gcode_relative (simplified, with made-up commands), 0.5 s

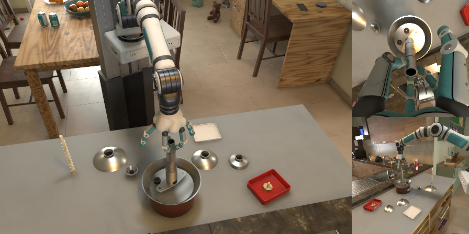R 748 -186 314, 4 -2 -100, 98 -21 4, 21, tips 0 -18 143, 89 -29 145, 12 15 144, -11 15 143, -89 -29 145. Base. Camera 1384 -542 1096, -64 38 -67, 51 86 0

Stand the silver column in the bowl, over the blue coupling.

G91 G1 X-0.3 Y0.1 Z-10.3 A-0.3 B0.2 C-0.5 S6.8
